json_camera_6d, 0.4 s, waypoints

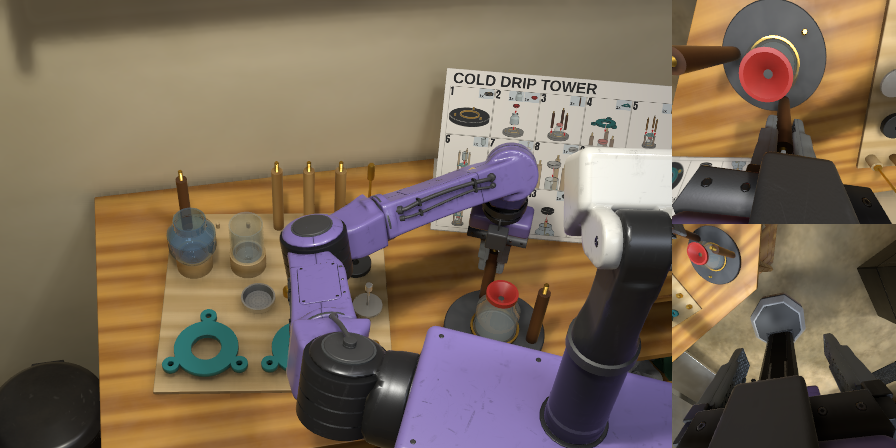R 424 81 1247, -2 67 74, 96 22 -17, 94. L 259 61 1645, -2 67 74, -96 -21 17, 19. Base. Camera 1377, 2 -67 -74
{"right": {"position": [0.424, 0.081, 1.247], "rotation": [0.281, -0.707, 0.649, 0.960, 0.222, -0.173], "gripper": 0.094}, "left": {"position": [0.259, 0.061, 1.645], "rotation": [-0.273, 0.709, -0.651, -0.962, -0.215, 0.170], "gripper": 0.019}, "base": [0.000, 0.000, 0.000]}

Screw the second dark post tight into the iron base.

{"right": {"position": [0.424, 0.081, 1.247], "rotation": [0.281, -0.708, 0.649, 0.960, 0.221, -0.174], "gripper": 0.094}, "left": {"position": [0.258, 0.061, 1.646], "rotation": [-0.881, 0.338, -0.331, -0.473, -0.665, 0.579], "gripper": 0.034}, "base": [0.000, 0.000, -0.001]}
